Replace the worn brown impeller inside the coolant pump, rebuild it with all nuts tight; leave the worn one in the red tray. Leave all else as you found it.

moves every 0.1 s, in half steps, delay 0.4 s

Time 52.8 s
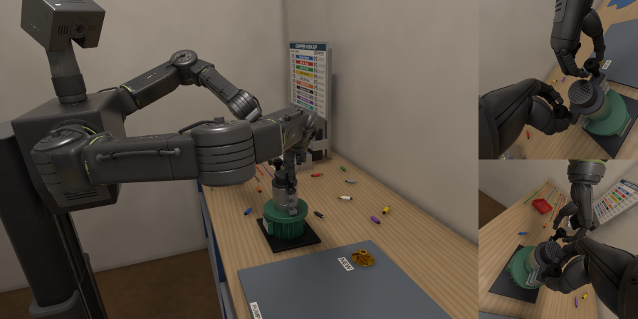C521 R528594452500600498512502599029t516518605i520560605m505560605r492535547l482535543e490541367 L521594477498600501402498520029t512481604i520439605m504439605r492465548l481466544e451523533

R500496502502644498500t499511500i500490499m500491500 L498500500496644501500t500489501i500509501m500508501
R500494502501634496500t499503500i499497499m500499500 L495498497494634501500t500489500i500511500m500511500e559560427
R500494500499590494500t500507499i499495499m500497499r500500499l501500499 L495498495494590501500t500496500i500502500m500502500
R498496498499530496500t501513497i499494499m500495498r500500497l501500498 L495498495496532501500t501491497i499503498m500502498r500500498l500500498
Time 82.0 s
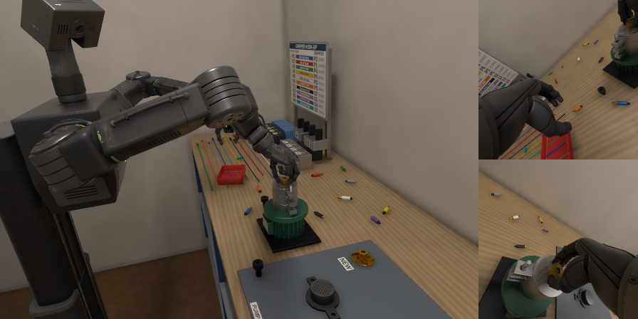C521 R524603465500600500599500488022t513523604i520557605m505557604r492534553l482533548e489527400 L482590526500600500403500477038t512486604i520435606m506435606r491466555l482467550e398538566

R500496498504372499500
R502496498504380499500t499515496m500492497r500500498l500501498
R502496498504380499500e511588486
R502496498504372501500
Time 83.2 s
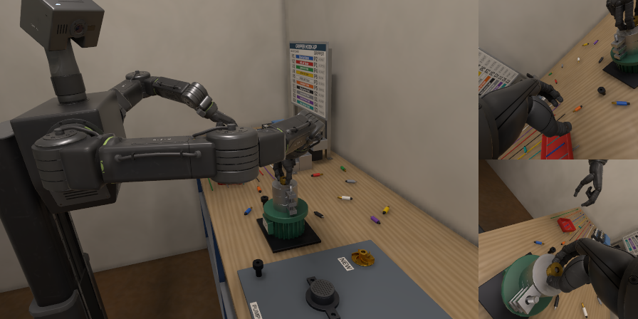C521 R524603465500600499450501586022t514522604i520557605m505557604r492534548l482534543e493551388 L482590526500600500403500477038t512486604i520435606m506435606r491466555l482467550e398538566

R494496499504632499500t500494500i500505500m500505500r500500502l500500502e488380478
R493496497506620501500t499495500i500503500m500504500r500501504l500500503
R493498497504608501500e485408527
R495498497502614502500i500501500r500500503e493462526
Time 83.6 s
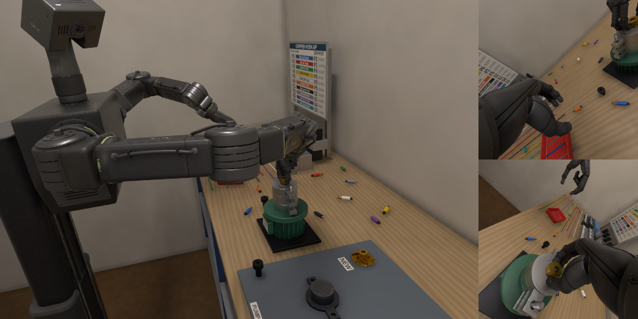C521 R525603464501600497498503600028t514520604i520560605m505560605r492534549l482533544e492544379 L482590525500600500403500477038t512486604i520435606m506435606r491466555l482467550e398538566

R498498498502628500500r500499502l500500501
R502496500504640497500r500500502l500500501
R504494499503646495500t500502500i500499500m500499500r500500502l501500503
R500494502501648496500t500508500i500493500m500494500e496510603
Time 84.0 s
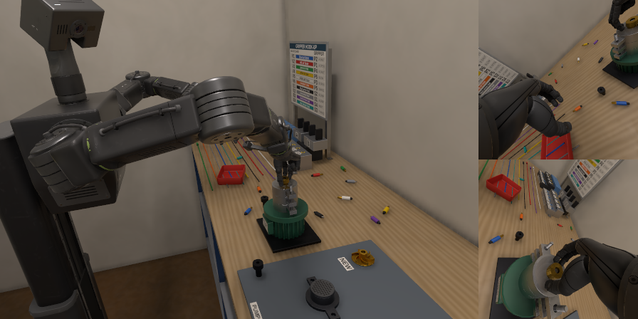C521 R524603464499600498553502585036t513515604i520563605m505564605r492534552l482533547e490529380 L482590526500600500403500477038t512486604i520435606m506435606r491466555l482467550e398538566

R498496500497644496500t500511500i500489500m500489500e485500621
R496498499497608496500t500501499i500499500m500499500e482492603
R496498499498558498500t501505499i500501500m500501500r500500499l500500499
R497498496498486498500t503512497i499499499m500499498r500500497l500500498
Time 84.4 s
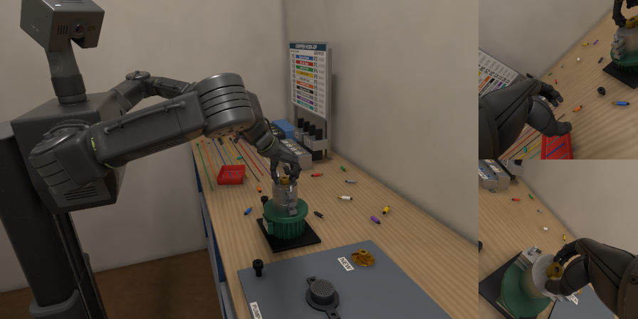C521 R524603464498600501597502525035t513516604i520563605m505563605r492534555l482533549e490528387 L482590525500600500403500477038t512486604i520435606m506435606r491466555l482467550e398538566

R499498494498424500500t502518495i499492498m500492497e512504436
R499498494500382500500l500500498
R501498494500362500500t500516495r500500498l500500498
R499498494502358500500m500494499r500500498e507510401
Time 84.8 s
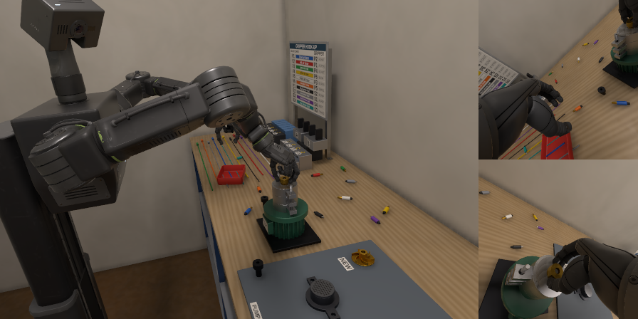C521 R524603465500600501596500471025t512521604i520559605m505559605r492534555l482533550e488528403 L482590526500600500403500477038t512486604i520435606m506435606r491466555l482467550e398538566

R499498494500358500500r500500498l501500498
R499498496502364500500t498516495r500500498
R502498498504374499500
R504498497504380499500t499514496i499494499m499492498r500500498l500500498
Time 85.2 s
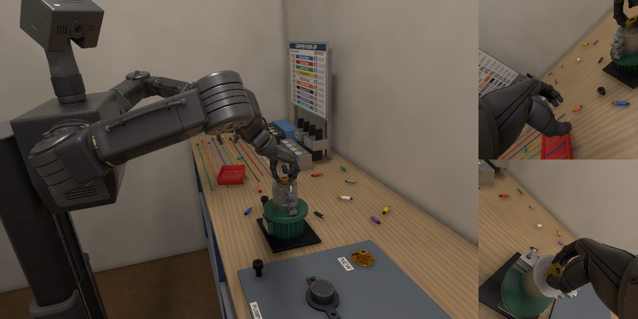C521 R524603465499600499591501541021t515523604i520556604m506557604r492534552l482533547e490528387 L482590525500600500403500477038t512486604i520435606m506435606r491466555l482467550e398538566

R504498497504378499500
R504498497504368501500
R502498498505360503500
R500498500507362505500t496515495m500494498r499501499l500501499
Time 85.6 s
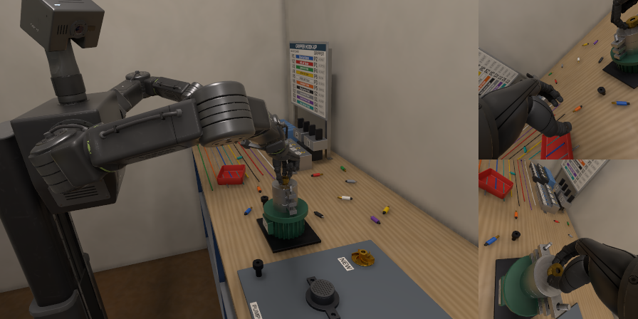C521 R524603465500600498540502591021t514524604i520556604m505557605r492534550l483533545e491534378 L482590526500600500403500477038t512486604i520435606m506435606r491466555l482467550e398538566

R498498500507398505500
hold
R498498500502476502500
hold
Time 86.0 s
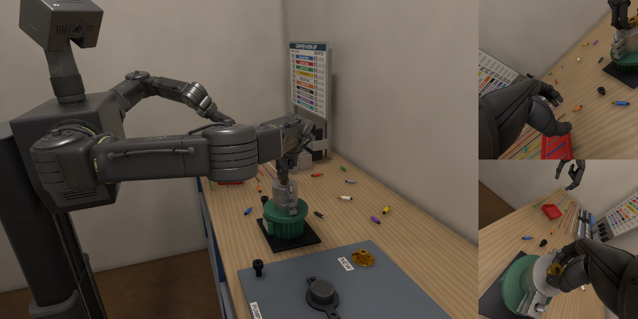C521 R524603464501600497477503597020t516524604i520557605m505557605r492534548l482533544e492547380 L482590525500600500403500477038t512486604i520435606m506435606r491466555l482467550e398538566

R498498500t495515495r500501499l500501500
hold
R498498500502502500500t498508498i500497499m500497499
R498498500502504500500t501500500i500501500m500499500r500499501l500499500
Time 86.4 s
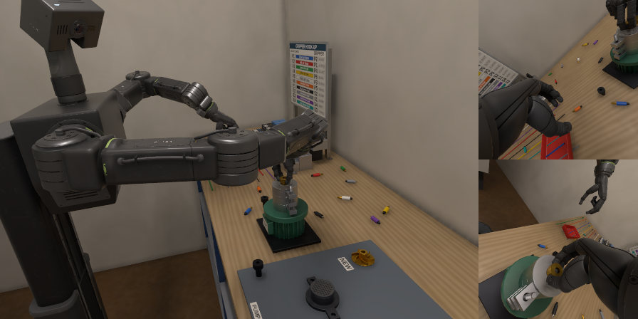C521 R524603464500600500445500584021t515524604i520557605m505557605r491534548l482534543e492553390 L482590525500600500403500477038t512486604i520435606m506435606r491466555l482467550e398538566

R500498500500530500500t501499500m500501500e501492473
R500498500500572500500t500499500i500502500m500502500
R500500498500610500500t499499500i500502500m500503500e498454419 Le504498499
R495498497502628500500t499498500i500503500m500503500
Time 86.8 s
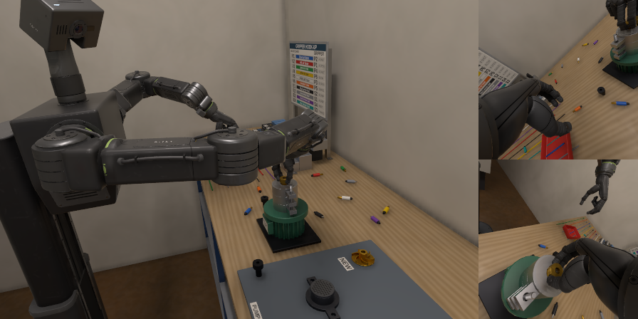C521 R524603464500600500445500584021t514523604i520557605m505557605r492535547l482535543e492553390 L482590525500600500403500477038t512486604i520435606m506435606r491466555l482467550e398538566

R493496497504630499500t499494500i500506500m500504500r500500502l500500502
R493496497504624501500t499494500i500504500m500504500r500499503l501499503
R492496500504616501500r500499503l501498503e490420510
R494498499504620501500r500500505l501499504e496462519
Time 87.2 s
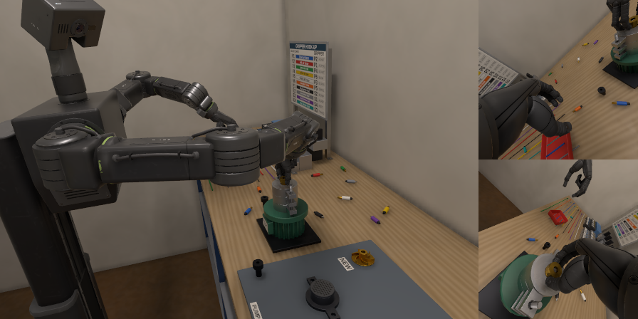C521 R525603465501600498483502599027t514520604i520559605m505560605r492534548l482534543e493550382 L482590526500600500403500477038t512486604i520435606m506435606r491466555l482467550e398538566

R498498500504630499500r500501503l500500503
R502496500504642497500t499500500r500501503
R502494500501646496500t499502500m500499500r500500502l500500502e500492592
R500494500501648496500t499507500i500494500m500494500e494488613
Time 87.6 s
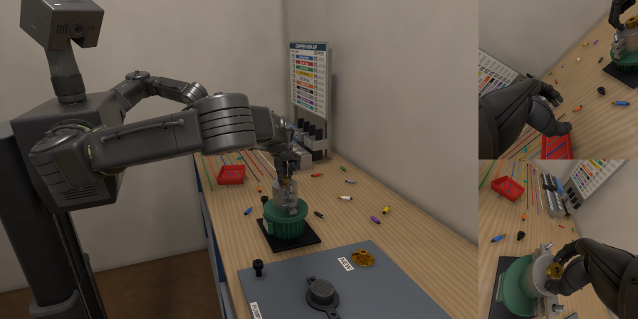C521 R524603464499600498557502582037t513515604i520564605m505564605r492533552l482532547e491533378 L482590526500600500403500477038t512486604i520435606m506435606r491466555l482467550e398538566

R500496500497646496500t500512500i500489500m500488500r500500501e479470633
R498496498497614496500t500501500i500498500m500499500e476470615
R498496498497564496500t501506499i500499500m500499499r500500499l500500499
R497496496498494498500t502513497i499497499m500497498r500500497l500500498
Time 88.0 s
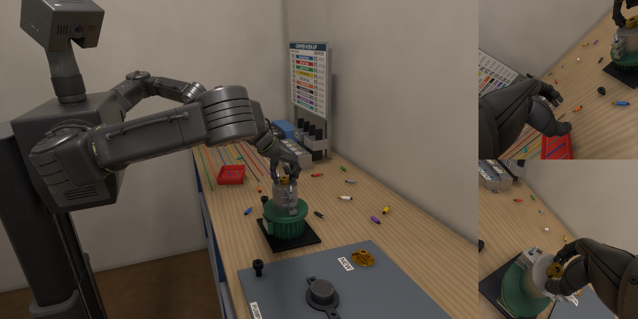C521 R524603464498600501599502517033t512517604i520562605m505562605r492533555l482533550e491532389 L482590525500600500403500477038t512486604i520435606m506435606r491466555l482467550e398538566

R499498494500430500500t502518494i499493498m500493497l501500498
R499498494500386500500t502516495r500500497l501500498
R499498494500364500500t501517495i499493498m500492498l501501498e510500396
R499498496500356500500r500500498
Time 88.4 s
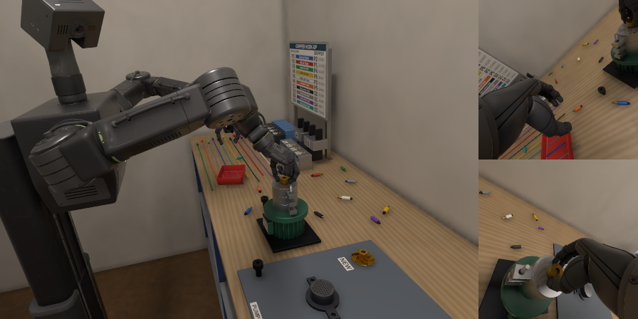C521 R524603465500600500596500472023t512522604i520557605m505558605r492534554l482533549e489528402 L482590526500600500403500477038t512486604i520435606m506435606r491466555l482467550e398538566

R499498496500356500500t499517495r500500498l500500498e503506420
R499498496502364500500r500500498l500500498
R499496496504376499500
R502496498504384499500t498516495r500501498l500500498
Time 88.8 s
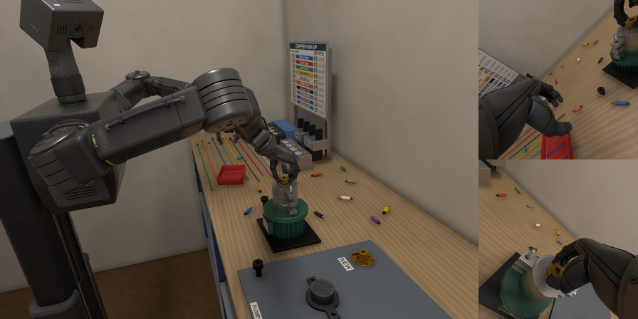C521 R524603465499600499592501539021t514523604i520556605m505556604r492534551l483533547e490527388 L482590525500600500403500477038t512486604i520435606m506435606r491466555l482467550e398538566

R502498498504380499500
R502498498504372501500e514612511
R502498498505362503500
R500498500505358503500t498514496i499493499m500494498r500501499l500501500
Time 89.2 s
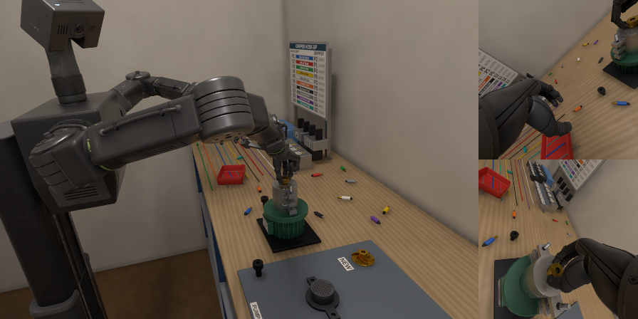C521 R524603465500600498543502590021t514523604i520557605m505556605r492534549l482533545e491532378 L482590526500600500403500477038t512486604i520435606m506435606r491466555l482467550e398538566

R498498500507392505500t499506498i500497499m500497499
R496498499507442503500t500499500i500499500m500501500r500499500l500499500
R498498498504514501500t500499500i500501500r500499501l500499500e502496489
R497498496500576500500t499499500i500502500m500502500
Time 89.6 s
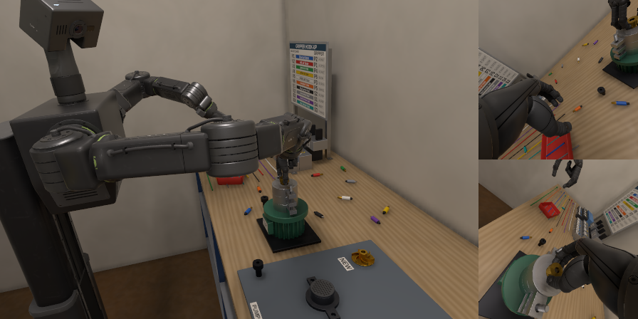C521 R524603464501600497471503596021t514524604i520557605m505556605r492535548l482533543e493548383 L482590526500600500403500477038t512486604i520435606m506435606r491466555l482467550e398538566

R497498496500618500500t499499500i500503500m500503500
R495498497502636500500t499495500i500504500m500505500e491400443
R494496499504632499500t499494500i500505500m500505500r500500502l500500502
R493496497506618501500r500500505l501500503e480374514
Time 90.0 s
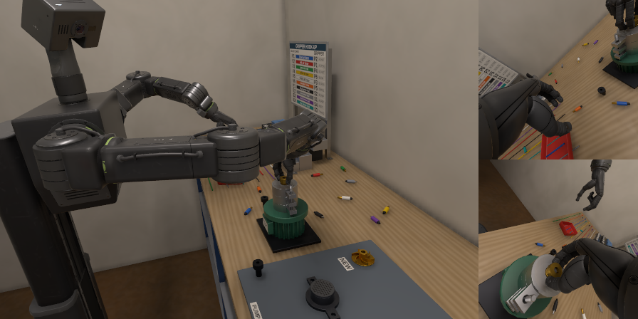C521 R525603465500600499456501590024t515521604i520558605m505557605r492534548l482533544e493551388 L482590526500600500403500477038t512486604i520435606m506435606r491466555l482467550e398538566

R493496497504608501500i500501500m500502500l501500505e486422523
R495498497502614502500e493466528
R500496498502628500500r500500502l500500502
R502496500504642497500l500500501
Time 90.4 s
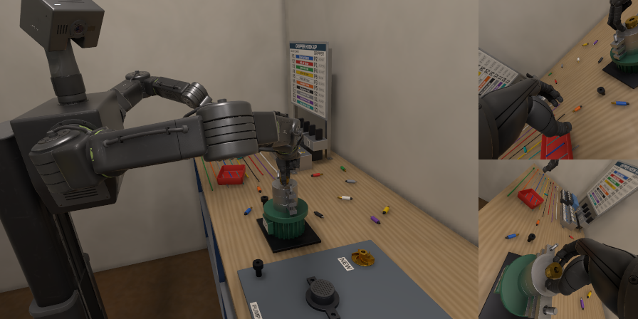C521 R525603465501600498535502594035t513516604i520564605m505563605r492534551l482533545e491532379 L482590525500600500403500477038t512486604i520435606m506435606r491466555l482467550e398538566

R502494502503648495500t500502500i500498500m500499500r500500502l500500501e497500590
R500496500501648496500t500508500i500493500m500493500l500500501
R498496500497642496500t500511500i500489500m500489500e481494622
R496498499497604496500t500503500i500499500m500499500
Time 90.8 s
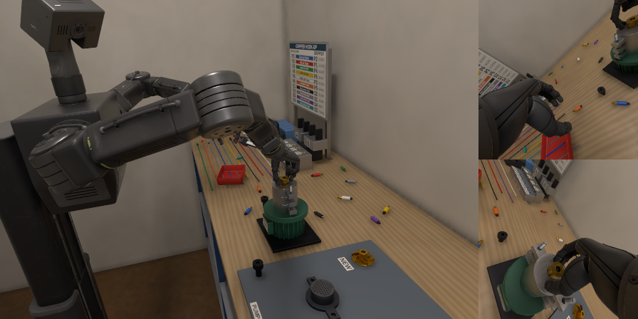C521 R524603464498600499580503560036t513515604i520563605m505564605r492534554l482533549e490527382 L482590526500600500403500477038t512486604i520435606m506435606r491466555l482467550e398538566

R496496499498552498500t501507498i499500499m500500499r499500498l500500499
R497498496498480500500t502513496i499498499m500498498l500500498
R499498494498418500500t501513497i499496499r500500497l501500498
R499498494500378500500t501509497i500497499m500497499l501500498
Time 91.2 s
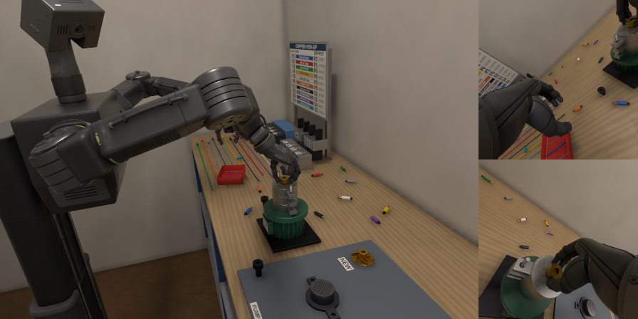C521 R525603465499600501599501483024t512520605i520556605m505556605r492534556l482533550e489527397 L482590526500600500403500477038t512486604i520435606m506435606r491466555l482467550e398538566

R499498494500360500500t500511497r500500498l501500498
R499498494502356500500t499513496i500497499m500497499r500500498l500500498
R499498494502358500500i499496499m500496499r500500498l500500498
R499498496502366500500t498515496i499493499m500493499r500500498l500500498
